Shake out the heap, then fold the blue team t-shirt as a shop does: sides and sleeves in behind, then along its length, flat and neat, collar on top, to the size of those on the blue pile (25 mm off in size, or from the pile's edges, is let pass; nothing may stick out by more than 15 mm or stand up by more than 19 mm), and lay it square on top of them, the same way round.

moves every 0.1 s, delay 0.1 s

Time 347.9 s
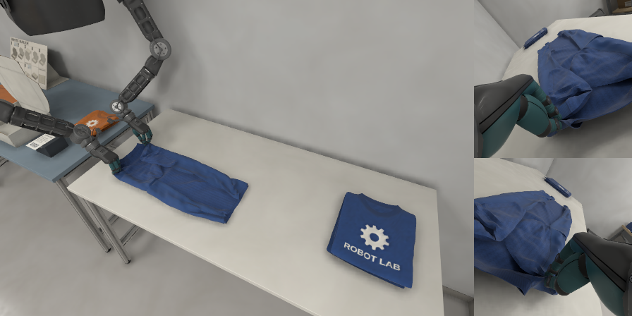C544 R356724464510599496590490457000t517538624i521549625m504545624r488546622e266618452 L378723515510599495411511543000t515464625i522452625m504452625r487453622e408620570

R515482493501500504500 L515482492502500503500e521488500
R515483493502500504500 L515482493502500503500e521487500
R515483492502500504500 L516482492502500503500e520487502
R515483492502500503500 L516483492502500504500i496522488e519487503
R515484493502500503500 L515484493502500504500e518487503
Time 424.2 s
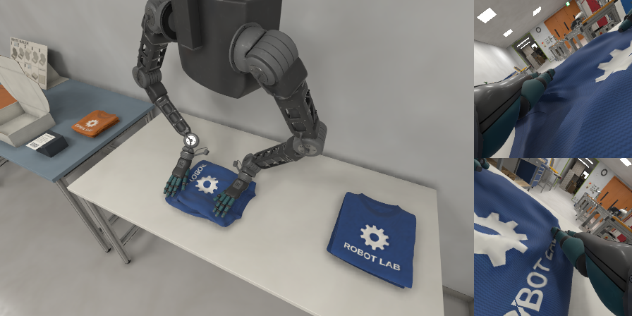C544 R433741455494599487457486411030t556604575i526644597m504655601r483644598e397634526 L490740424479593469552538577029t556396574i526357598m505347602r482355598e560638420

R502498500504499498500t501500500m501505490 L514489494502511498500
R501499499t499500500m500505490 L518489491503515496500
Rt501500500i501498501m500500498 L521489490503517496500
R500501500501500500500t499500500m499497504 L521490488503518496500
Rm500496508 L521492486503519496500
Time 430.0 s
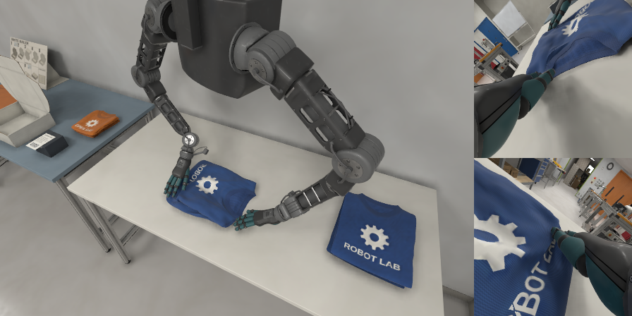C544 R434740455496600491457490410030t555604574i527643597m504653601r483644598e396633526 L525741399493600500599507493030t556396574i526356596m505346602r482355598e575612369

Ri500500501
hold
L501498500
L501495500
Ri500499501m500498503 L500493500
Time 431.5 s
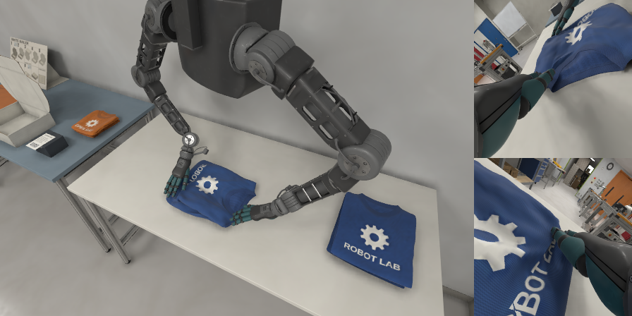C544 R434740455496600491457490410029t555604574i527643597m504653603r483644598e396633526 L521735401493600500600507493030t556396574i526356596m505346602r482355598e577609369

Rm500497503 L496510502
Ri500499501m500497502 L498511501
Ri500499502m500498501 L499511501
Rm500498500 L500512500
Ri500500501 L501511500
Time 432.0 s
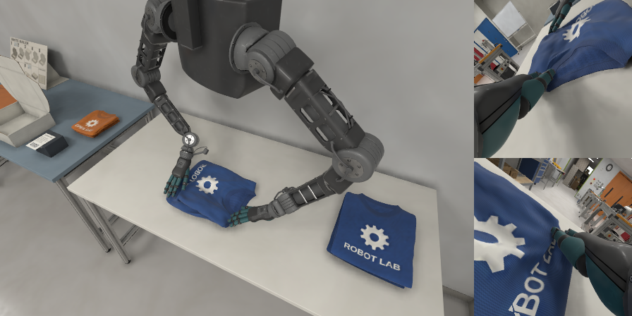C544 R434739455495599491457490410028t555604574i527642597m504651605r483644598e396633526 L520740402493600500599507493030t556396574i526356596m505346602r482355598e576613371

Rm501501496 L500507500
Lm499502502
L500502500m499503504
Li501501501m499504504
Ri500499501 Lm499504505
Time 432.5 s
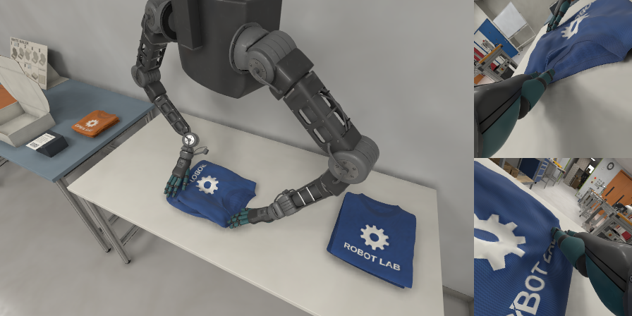C544 R434740456496600491457491410030t555604574i527643597m505654599r483644598e396633526 L520743402491600500599509493031t556396574i527356596m504344599r482355598e574615371

Rm500499502 L501502499m500505505
L502503499m499505506
Rm500498503 L502504499i500501501
Rm500498504 L502505500m499506507
Rm500497505 L502505499i500501502m499507508
Rm500497504 L503504499m499508509
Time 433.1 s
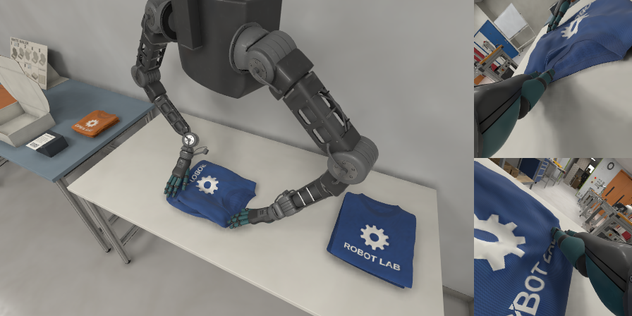C544 R434740455496600491457491410030t555604574i527643597m504654601r483644598e396633526 L520743402490600500599510493032t556396574i527356595m504344598r482355598e574616371

L504503498i500502503m499509510
L506503497
L507503497m499510511
L507504497m499510511
L507504497i500502502m499511512
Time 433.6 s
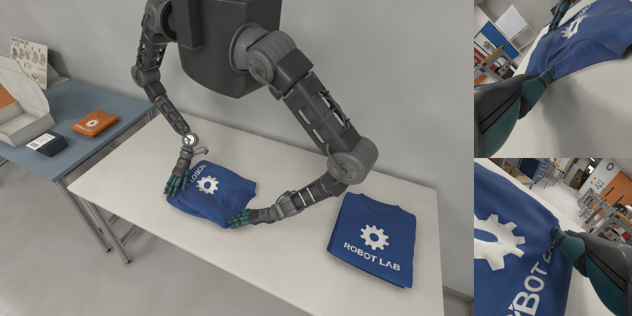C544 R434740455496600491457490410030t555604574i527643597m504653602r483644598e396633526 L521743401490599500599510493031t556396574i527356596m505344599r482355598e574616371

Rm500498502 L508504497
L508503496i500503503m499512513
Ri499500500 L508504496m499513513
L508504496m499513514
L508504497
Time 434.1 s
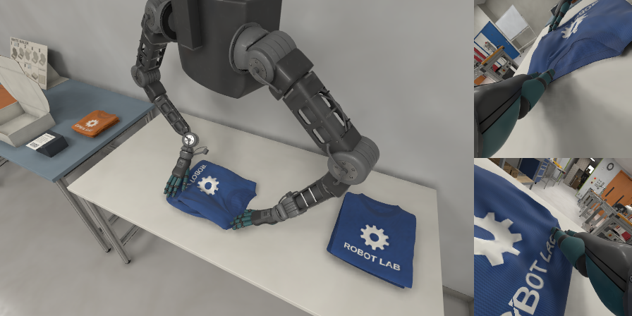C544 R434740455496600491457490410030t555604574i527644597m504653602r483644598e396633526 L523743400489599500599511493031t556396574i527357597m505345599r482355598e574615370

L508504497i499502502m499514514
L508504497
L508504497
Ri500499501 L508505497m498514514
L507505497i500501501m498515514
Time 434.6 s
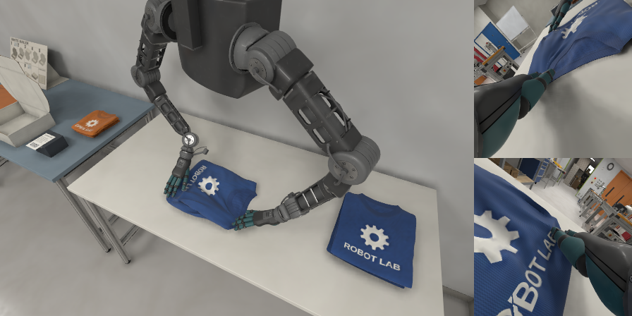C544 R434740455496600491457490410030t555604574i527644596m504653602r483644598e396633526 L525743400489599500599511493030t556396574i527357598m505345600r482355598e574614370

hold
L506504498500499495500i500501501
Rm500499502 Lm498516515
Ri499499502
hold
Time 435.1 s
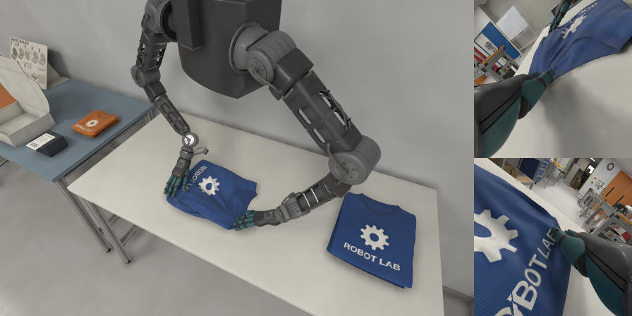C544 R434740455496600491457490410030t555604574i527644596m504654602r483644598e396633526 L525743399489599500599511493030t556396574i527357597m505346601r482355598e574614370

Li499500500
Ri499499501 Lm498516515
Ri499500500 Lm498517516
Ri499499500m500498502
Ri499498501 Li501500500
hold
Rm500498502 Lm498518516
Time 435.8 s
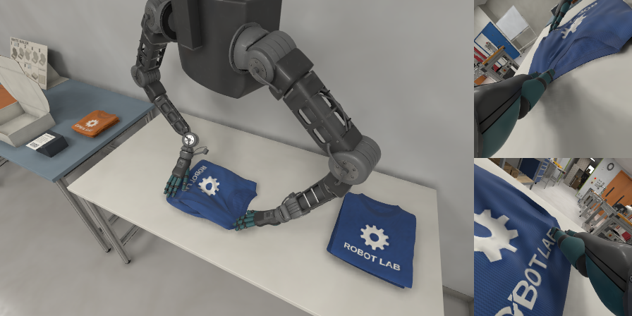C544 R434740455496600491457490410030t555604574i527643596m504654602r483644598e396633526 L525743399489599500599511493030t556396574i527357597m505346601r482355598e574614370

hold
Lm497518517
Ri499499502m500498502
hold
L504505498m498519517
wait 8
Ri499499501 Lm498519517
hold
hold
hold
Rm499498503
hold
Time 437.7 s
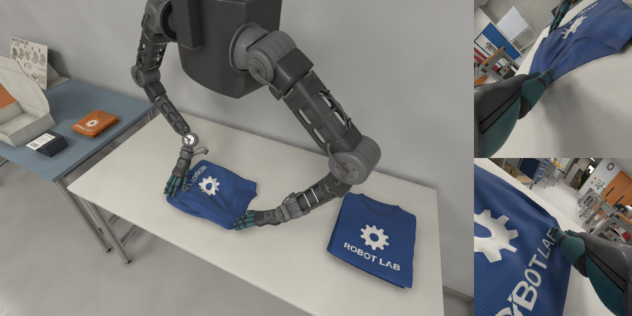C544 R434740455496600491457490410030t555604574i527643597m504654602r483644598e396633526 L525743399489599500599511493030t556396574i527357597m504346602r482355598e574614370

Lm498520516
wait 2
Lm498519516
Rm500498502
hold
Rm500497501 Lm498518516
hold
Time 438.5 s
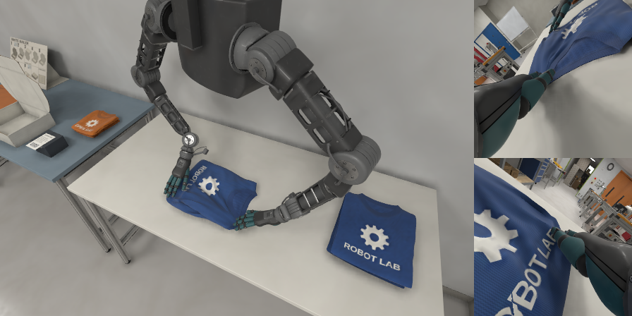C544 R434740455496600491457490410030t555604574i526643597m504653602r483644598e396633526 L525743399489599500599511493029t556396574i527357597m504347602r482355598e574614370

Lm498518517
Ri500499501
hold
Rm501499503
hold
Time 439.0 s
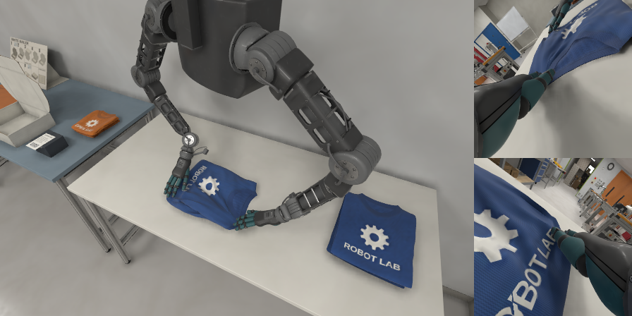C544 R434740455496600491457490410030t555604574i527643597m504653601r483644598e396633526 L525743399489599500599511493029t556396574i527357597m504347602r482355598e574614370

hold
hold
hold
Lm499519516
Ri499499502
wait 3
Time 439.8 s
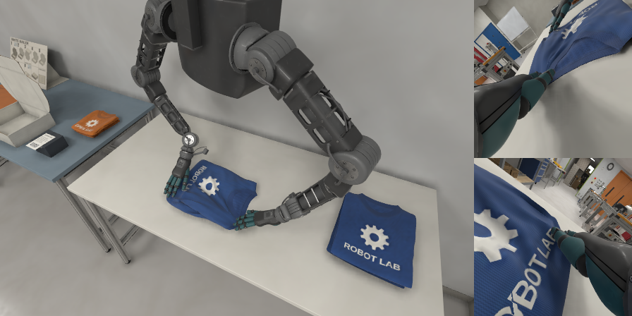C544 R434740455496600491457490410030t555604574i527644597m505653602r483644598e396633526 L525743399488599500599512493029t556396574i527357597m504347602r482355598e574614370

Ri499499501 L505503499500498495500m498518516
Rm499498502 L505500500
L505498500500497496500
L505497501500496496500m499515513
L505496501500496497500
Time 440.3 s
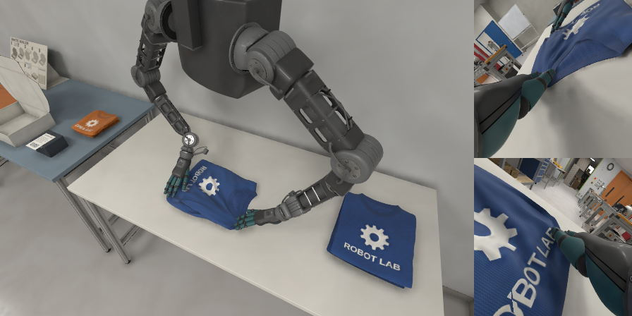C544 R434740455496600491457490410030t555604574i527644597m504653602r483644598e396633526 L526741400489599499599511496027t556396574i527357597m504352608r482355598e576613370

L504494501501497498500m499510508
L503493502501497498500m499506505
L502491503500496499500m499503502
R499500501i499499501 L499490504500495500500m501490491
R499499500500500500500 L498490504500496500500m501488489
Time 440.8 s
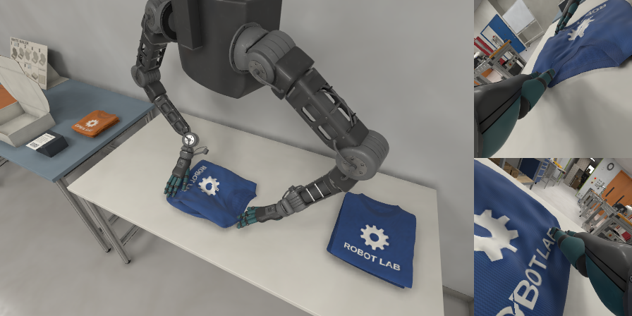C544 R434740455496600491457490410030t555604574i526644597m504653602r483644598e396633526 L526737401490600499599510502023t556396574i527357597m503360614r482355598e577610370

R499498500499500501500 L496491505500495501500m501490491
R500497501498501501500 L494491507500493502500m501495495
R500496501498501501500m501500501 L492492511499490503500
R500496500498500501500i501500499m500501499 L490493514498486504500
R500495499498500501500 L487494516498484505500
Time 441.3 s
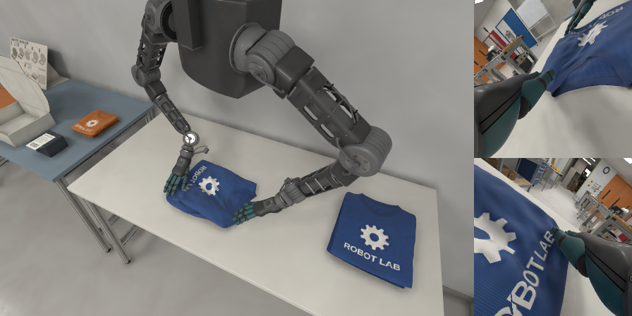C544 R433738455494599488457487411029t555604574i526643598m504653603r483644598e396633527 L523732406486599496597514519029t556396574i527357597m505347603r482355598e580610374

R500495500497500501500i501501499m500502497 L485495517499484505500
R500495499497500501500m500503496 L483497516499484504500
R501496499497500501500m500503496 L482498515498484504500
R501496498497500501500 L481498515498484505500
R501497498497500502500 L482499515498484505500
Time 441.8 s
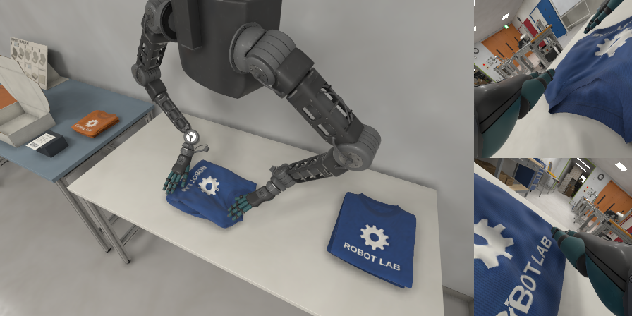C544 R433735455492598483457482412029t555604574i527644597m504651606r483644598e396633528 L514730413481598489587522543029t556396574i527357597m505347602r482355598e581616384

R502498497496500502500 L481500513498485504500
R502499497495500502500 L481502512497486503500
R502499496495500502500 L481503510497486503500
R502500496495500503500 L482504510497486503500
R502500496495500503500 L482504508497487503500
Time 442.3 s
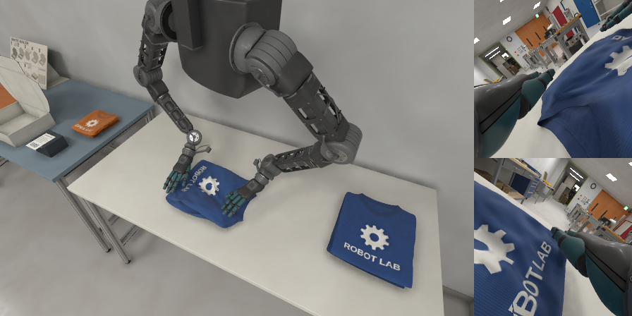C544 R434734453489596476458473413028t555604574i527644597m504650606r483644598e398634528 L504731419478595479571530564029t556396574i527357597m505347602r482355598e577626399

R503500495495500502500 L483504508497488503500
R503501496496500502500 L484505506497488503500
R503501496496500502500 L485505505497489502500
R503501496496500502500 L485505505497490502500
R503500495496500502500 L486505505498490502500
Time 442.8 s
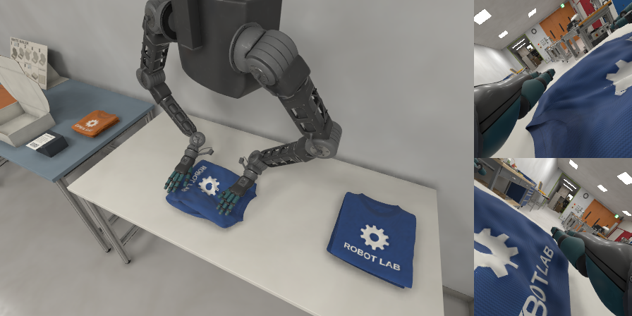C544 R436735450485593468460464416028t555604574i527644597m504650606r483644598e401636527 L495733422479593469554537576029t556396574i527357597m505347602r482355598e569633413

R501501496497500502500 L487505504498491502500
R501501496497500501500 L489505503498492501500
R501504497 L494506502499495501500
R501507499 L498507501
R501509500e504504492 L500509499
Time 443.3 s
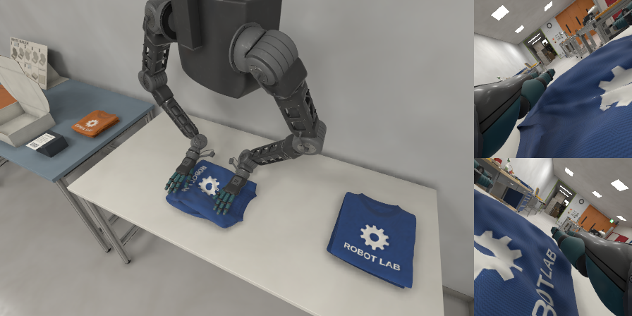C544 R436736448483591463460459418028t555604574i527644597m504650606r483644598e404638524 L490736424481591464542541581029t556396574i527357597m505347602r482355598e559638422

R501511500e504504492 L500511500
R500512499e506505492 L500513500
R501513500 L500513501
R502513500 L500513500
R501513500 L500513500
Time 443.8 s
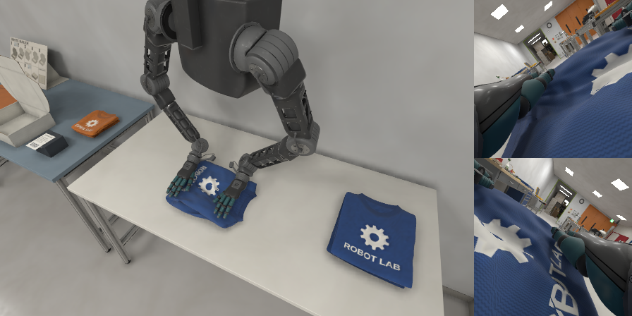C544 R437743448483591463460459418028t555604574i527644597m504650606r483644598e407640520 L489743424481591464542541581029t556396574i527357597m505347602r482355598e554640423

R501512499 L500513500
R500511500 L500512500
R500510500 L500510500
R501509500m500503496 L500509501i499500500
R501507500m500503496r499500500 L500506500
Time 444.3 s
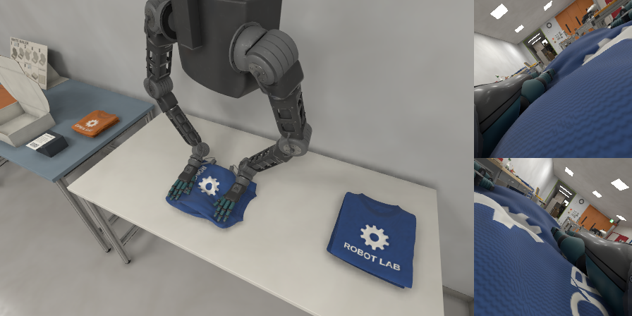C544 R437748448482591462461458418030t555604574i527644596m504653602r483645597e411643517 L489748424481591463542541581031t556396574i527355595m505346601r482355597e548642425

Rm501502496 Lm500501501
Ri500498502m501502496 Li500503504
Rm501502496r500498502 Lr501500501
Ri500497503m501501496 Li500503505m500502502
Rm501501496r500498503 Li500504505r501501501
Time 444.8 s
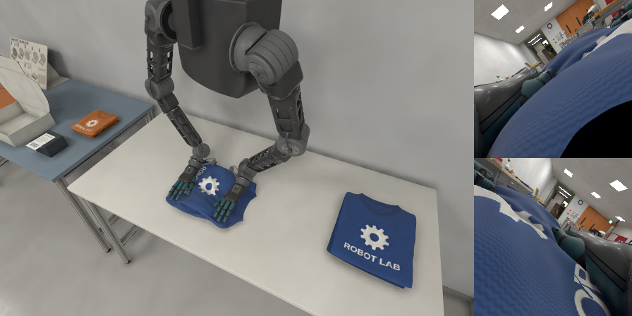C544 R437748448482591462461458418032t555604574i527645595m504656599r482646596e412643517 L489748424480591463542542581031t555396574i527354594m504346601r482354597e548642425

Ri500497504m501500497 Lm500502503r500500499
R500502501502500500500m500499500r500497504 Li500504505r501500500
Rm499500501 Li500505505r500501501
Ri500496505m499500502r500496504 Lm500503503
Rm500499503 Li500505505r500501501
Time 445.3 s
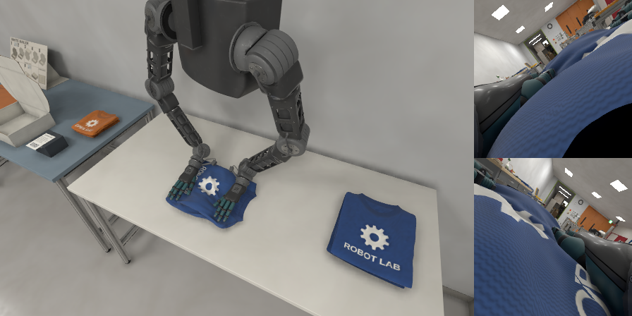C544 R437748448482591462461458418032t555604574i527645595m504656597r482646596e412643517 L489748424480591463542542580030t555396574i527356596m504346601r483355597e548642425

Rm500497505r501496504
R500502501i500496505 Li500505506
Lm501502502
Ri500496504m500498503
Rm500498503r500497504
Rt499500500i500496503m500497503
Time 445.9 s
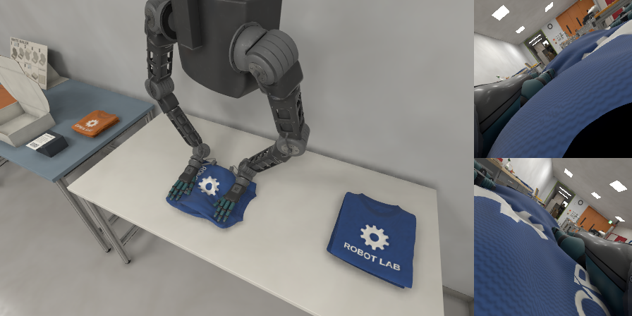C544 R437748448482591462461458418031t555604574i527644597m504655601r482645597e412643517 L489748424480591463542542580030t555396574i527356596m504347602r482355597e548642425

Rt499501500
Rt498501500 Li500506506
hold
hold
Rr501496504 Lr500501501
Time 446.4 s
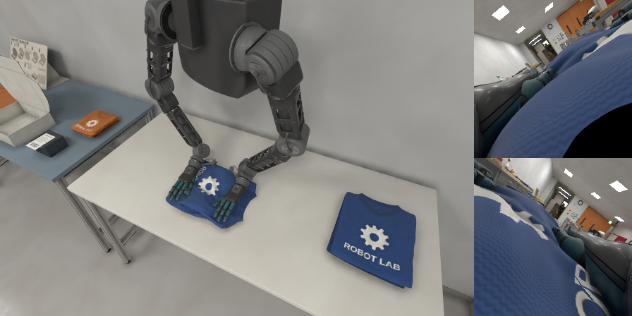C544 R437748448481591462461458418029t553605574i527643596m504654601r482644598e412643517 L489748424480591463542542580029t555396574i527356596m504347602r482355598e548642425

hold
Ri500497504
Rm500497503r501497503 Lt500500499
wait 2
Li499506506
R500503502i499497504 Lt500501501
Rt500499500
Rm500498503 B500500502
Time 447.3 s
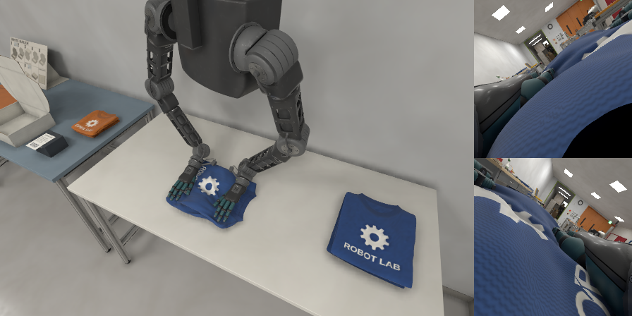C544 R437748448482591462461457418029t553605574i527643597m504653602r482644598e412643517 L489748424480591463542542580030t555396574i527357596m504347602r482356598e548642425

Lt500499500i500505507r500500499 B500500505
Rt498501501 Lt499499500 B500500507
Rt496502501r501498503 Lt500499500 B500500508
Rt498501500i501497503 Li499504505 B500500509
Rt499500500 Lr500500501 B500500511
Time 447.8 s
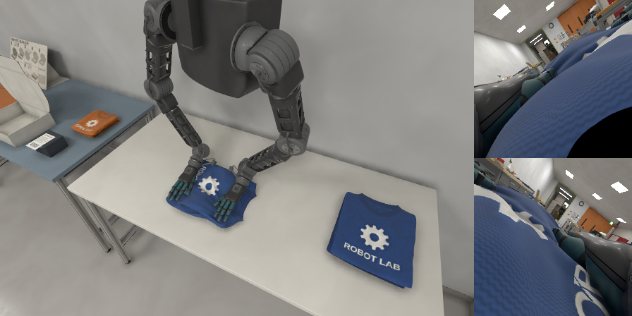C544 R437748447482590461462457418029t552605575i526644597m504654602r482645597e411643516 L489748424481591462541542581030t555396574i528356597m505347602r482355597e548642426

Rt499500500 Li498504504m499501503 B500500513
Rt502499500 Li498504504 B500500514
Li498504503 B500500515
Rr501497503 Li497504503m498502502 B500500515
Li497504503 B500500516
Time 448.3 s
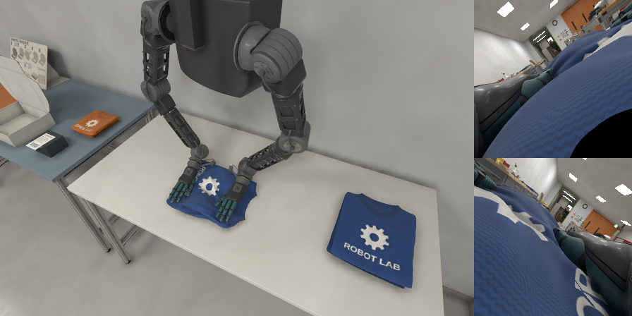C544 R438748445484590460467457416029t552605574i526643597m504654602r482645598e408643511 L491748424482591461536543583029t556396574i528357597m505347602r482355597e550642430

Rt499500500i501497503m501497503 Lt500500501i497504502 B500500517
Li498503501 B500500518
Rm501497502 Li498502500m499501502 B500500518
Rt499500500i501497503 Lt501501500i499503502 B500500518
Rm501498502 Lt499500500 B500500518
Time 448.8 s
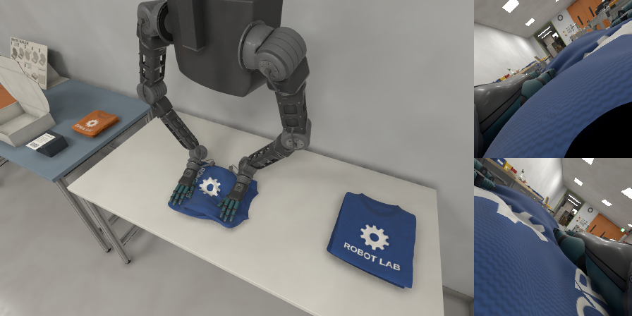C544 R439748442487590459472457414028t552605574i526643597m504653602r482645598e405643506 L494748425485591461531542585031t556396575i526356594m504346601r482355597e552642434

Rt498501500 Lt499500500i499504504 B500500517
B500500517
Rr501498502 Li499503505m499502502 B500500516
Rt501500500m500498503 Li499504505 B500500516
Rt501499500i502498503 Li499505506m499502501 B500500515
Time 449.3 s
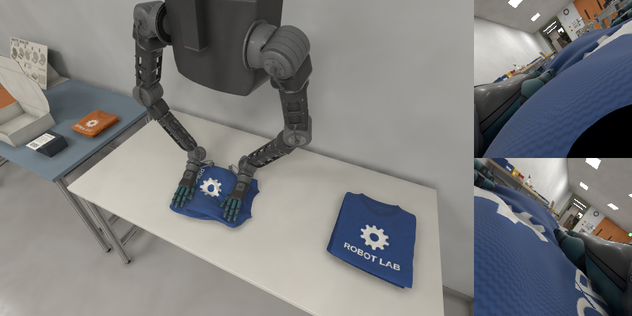C544 R440748439489590459477457412028t550606574i527643597m505653602r482645597e402643501 L496748425488591460526542587030t555396575i526356595m504346602r482355597e554642439

Li499505506m499502501 B500500514
Ri501497503 Li499505506 B500500512
Rt499501501 Li499504506m498502500 B500500511
Rt498501501 Lt500499500 B500500510
Rt500499500 Lm499501498 B500500508
